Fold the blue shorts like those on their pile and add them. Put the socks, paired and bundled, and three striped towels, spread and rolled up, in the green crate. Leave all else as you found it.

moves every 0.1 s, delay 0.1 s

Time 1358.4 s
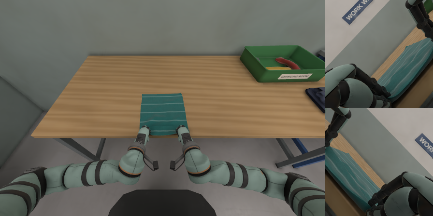C552 R518630318492584554487445583000t513531606i520544606m503543607e598609260 L482630318507584554490554417000t513467606i521458605m504458606e402608264 E500543

R501493488495500499500 L500493488495501501500
R500493485494500499500 L500493485494500501500e501503497
R500494483492500499500 L500493484492500501500
R500494484490500498500 L500494485490500502500
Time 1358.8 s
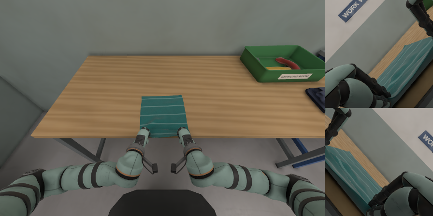C552 R518628313493587548487451586000t513531606i517544606m503542607e598609258 L481628313507587548489548413000t513467606i521458606m504458606e402609262 E500543

R500494488487500497500i499489495e491506499 L500495489488500502500
R500493493485500497500e487506503 L500494494485500502500
R500493498484500498500e484508504 L500493497484500502500
R500494501484501498500e480509505 L500493501484500502500
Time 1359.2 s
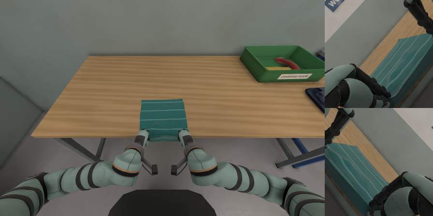C552 R518626308495595531485469594000t512531606i517544606m503542607e594612257 L481626308504595531487531406000t513467606i521458606m504458606e405612261 E500543

R500494506484501497500 L500494506484499502500
R499495511484500497500 L500495510484500503500
R499496513484500498500 L500496512483500502500e522501513
R500496514484500498500 L500497513483500501500
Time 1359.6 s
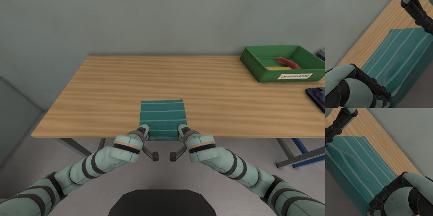C552 R518624310499600506485494599000t512531606i516544606m503542607e584616260 L481624310501600506487506401000t513467606i521458606m504458606e414615262 E500543

R500497514484500499500 L500497513484500501500
R500498512484500500500e484494519 L500498512484500501500
R500498511484500499500e494487525 L501498511484500500500e509490521
R499499510484500499500e502481529 L501498510484499500500e498481527
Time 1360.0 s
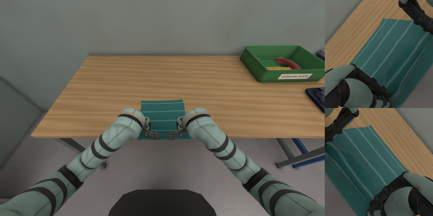C552 R518624315500598481485519597000t512531606i516544606m503542607e575615267 L481624315500598480487481403000t513467606i521458606m504458606e423614268 E500543

R499500508484501500500e508477529 L499499507484499500500e492477528
R500500506483501500500e510476527 L499501505484500500500e490477525
R500502504483500500500e508476524 L500502504484500500500e492477523
R500503504484500500500e506478520 L500503503484499499500e494479519
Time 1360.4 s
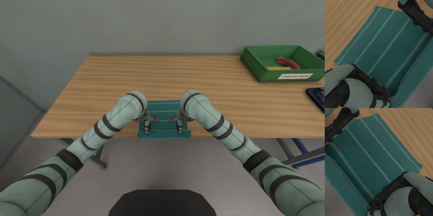C552 R518624318501590457486543589000t513531606i516544606m503542607e578605279 L481624318500590457488457411000t513467606i521458606m504458606e421605280 E500543

R501503504484501501500 L499504504484499499500
R501504505484501501500 L499504505484500499500
R500505506484500501500 L500505505484500499500
R500505507484500500500 L500505506484500499500
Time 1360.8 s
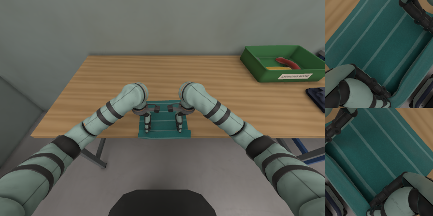C552 R518626320501577436487564576000t513531606i516544606m503542607e578597287 L481626319501577436488436424000t513466606i521458606m504458606e420598287 E500543

R500504506488500500500 L500504505488500499500
R500503503493500501500 L500503503492500500500
R500501500497500500500
R500499499499500500500
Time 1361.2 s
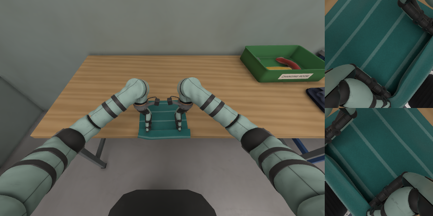C552 R518628322500563422486577562000t513531606i516544606m503542607e575594290 L481628321501562422487422438000t513466606i521458606m504458606e424594290 E500543

hold
hold
L500499500
hold
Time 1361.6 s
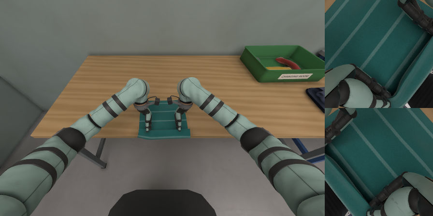C552 R518629322500562422486578561000t513531606i516544606m503542607e574594291 L481629321501562422487422438000t513466606i521458606m504458606e424594291 E500543

hold
R501499499
hold
hold
hold
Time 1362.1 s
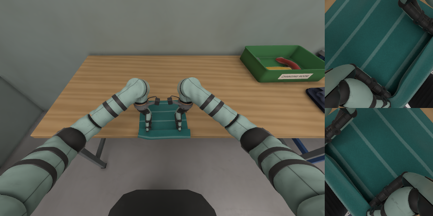C552 R518629322500562422486578561000t513531606i516544606m503542607e574594291 L481629321501562422487422438000t513466606i521458606m504458606e424594291 E500543

R499497499508499500500t501519493i501491496m500494496e499508494 L500498499508500500500t501482494i496509496m500504497e500509493
R499497498516499500500t501504498i501504500m500506499 L500498499516501500500t500497498i498498499m500493499
R500497497518500499500t500488499i501518501m500521501 L500498498518501500500t500515499i498483500m500482499
R500497499517500499500t500481499i500521500m501521499 L500497499517500501500t501522499i499480500m500478500
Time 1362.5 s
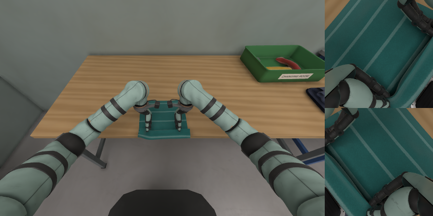C552 R518629322501573432486567573001t513532605i518546606m503546607e575597288 L481629322501573432487433427000t512466605i519455606m503454606e423597288 E500543

R499498501516499500500t499480499i500519499m501517498e499515487 L501497501516500501500t501523499i499478500m500481500
R499498501516499500500t500488499i500509499m500508498 L501497502515500500500t500513499i499488500m500491500e502513488
R499498501515500500500 L500498501514500500500t500504499
R499498501513500500500t500499500 L500498500514500501500
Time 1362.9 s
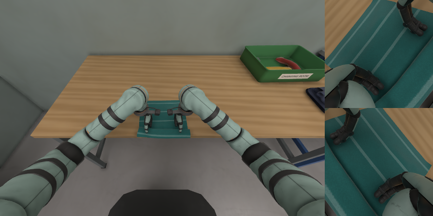C552 R518629324501588452485547587040t513513604i518566605m504565605e576603282 L482629323500588452487452413041t513487604i518434606m503434605e422603283 E500543

R499498500512500500500 L501498500513501501500
R500499501512500500500 L501499501512501500500i500501500
R500500501511500500500 L500500501511500500500
R499499501510499499500 L500499501510500501500
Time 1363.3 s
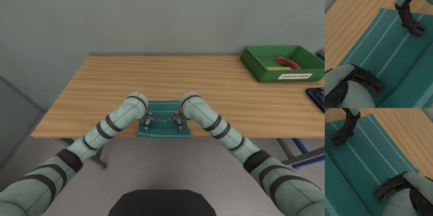C552 R518629325501595468485532594041t513513604i518566605m503566605e577607278 L482629325500595468487468406040t513487604i518434606m503434605e421607278 E500543

R499499501510499499500 L500500502509500501500
R500500502509500500500 L500500502509500500500
R500502501508500500500 L501501501508500500500
R499502500506500500500 L501502500506500500500
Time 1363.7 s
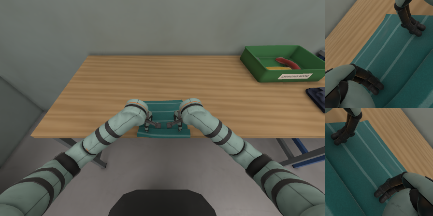C552 R517630327502599483485517597041t513513605i518566605m503566605e579609275 L482629326499599483487483402040t513487604i518435606m503434605e419608276 E500543

R499501500504500500500 L500502500504501500500
L500500499
hold
hold
hold
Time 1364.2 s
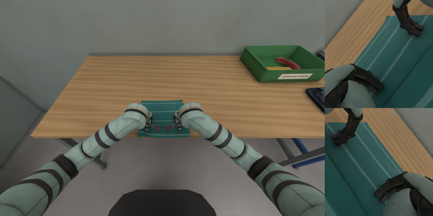C552 R517630327502599488485512598041t513513605i518566605m503566605e580609273 L482631327498599488486488402040t513487604i518435606m503434605e418609274 E500543

L500499499
L500500499500499500500
L500501498
L500501497
L500499496
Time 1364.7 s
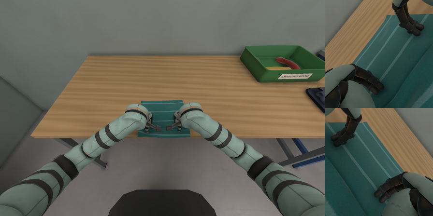C552 R517630327502599488485512598041t513513605i518566605m503566605e580609273 L482631326499599488487488402040t513487604i518435606m503434605e418609274 E500543

L500498495
L500499496
L500499497
hold
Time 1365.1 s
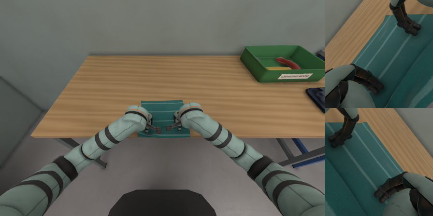C552 R517630327502599488485512598041t513513605i518566605m503566605e580609273 L482631325499599488487488402040t513487604i518435606m503434605e418610273 E500543

hold
hold
L500495500t500504501i500496500m500496500
L500491502501500500500
L501487503503500499500
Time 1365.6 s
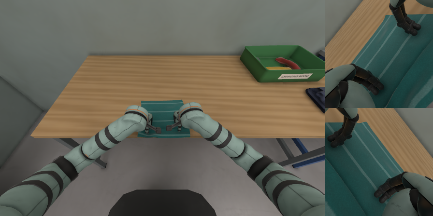C552 R517630327502599488485512598041t513513605i518566605m503566605e580609273 L482631325498599488487488402041t513488604i518434606m503434606e418610273 E500543

L501483503504500499500
L501483502505500500500
L501485499507500500500
L500489493511500499500
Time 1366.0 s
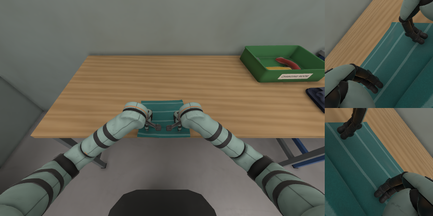C552 R517630327502599488485512598041t513513605i518566605m503566605e580609273 L482625327499600493487493401048t513491605i518431606m503430605e419609275 E500543

L500494487514500498500
R500498499 L500496483514500498500
L499497481513500498500
L499498481513500498500
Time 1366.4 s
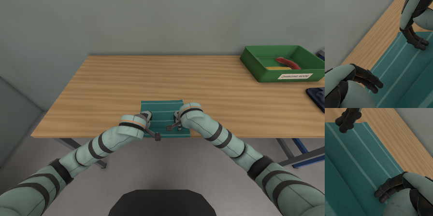C552 R517630327502599488485512598041t513513605i518566605m503566605e580609273 L483622323502599512487512402048t513491605i518431606m503430605e415611270 E500543

L500499481514500498500
L500501484514500499500
L500503487514500499500
L500508490513500498500
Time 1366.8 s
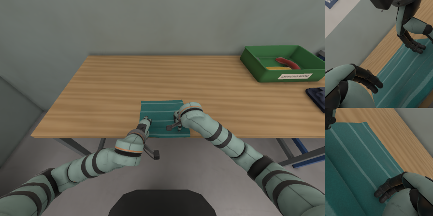C552 R517630328502599488485512598041t513513605i518566605m503566605e580609274 L483622316504594533488533406048t513491605i518431606m503430605e409612263 E500543

L500514493511500498500
L500517494509500499500e489496496
L500516496508501499500e491496498
L500512498506501499500e495498497
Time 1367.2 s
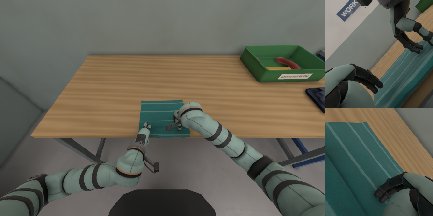C552 R517630328502599488485512598041t513513605i518566605m503566605e580609274 L483627313506587549489549413048t513491605i518431606m503430605e404612259 E500543

L499508498503500499500e498500498
L500503499502500500500
hold
L500498499500500500500
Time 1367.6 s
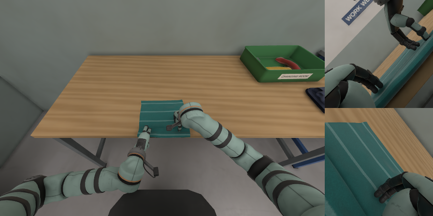C552 R517630328502599488485512598041t513513605i518566605m503566605e580609274 L483631313507584554489555417048t513491605i518431606m503430605e403611258 E500543

hold
L500499500
L500500502
L500501505
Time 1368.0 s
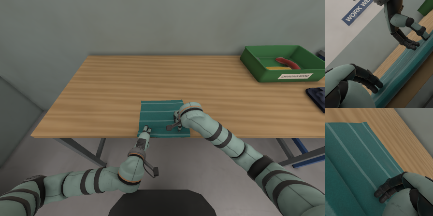C552 R517630328502599488485512598041t513513605i518566605m503566605e580609274 L482631313507584554489555417048t513491605i518431606m503430605e403611258 E500543

L500501507500499500500
L500500507
L501499506
L500498506
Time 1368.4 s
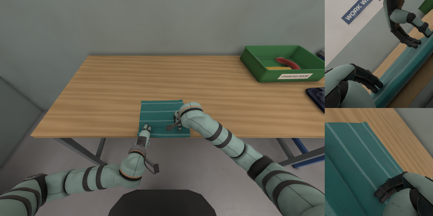C552 R517630328502599488485512598041t513513605i518566605m503566605e580609274 L482632316507584554490554417048t513491605i518431606m503430605e403611259 E500543

L500496506
L500494505
L500492502
L500491501
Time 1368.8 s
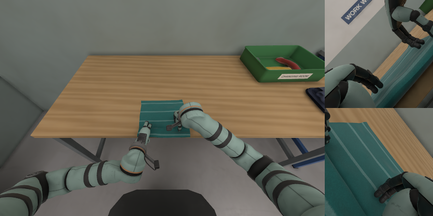C552 R517630328502599488485512598041t513513605i518566605m503566605e580609274 L483631319507584554490554417048t513491605i518431606m503430605e403610261 E500543

L500491501500500500500e500496506
L500492502
L500493504
L500495505
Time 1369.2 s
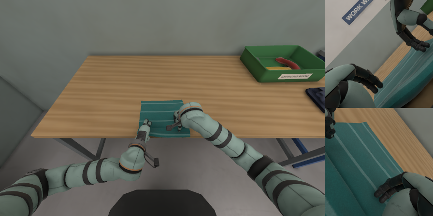C552 R517630328502599488485512598041t513513605i518566605m503566605e580609274 L482628320507584554490554417048t513491605i518431606m503430605e403609263 E500543

L500497503
hold
L500498499
hold
Lt500498500i500502500m500503500
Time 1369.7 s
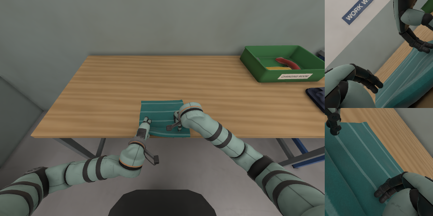C552 R517630328502599488485512598041t513513605i518566605m503566605e580609274 L482627322507584554490554417048t513491605i518431606m503430605e403609264 E500543

L500499498t500496500i500504500m500505500
L500500497i500505500m500505500
L500500497t500496500i500505500m500505500
L500500497t500496500i500506500m500505500
L500501497t500496500i500507500m500505500
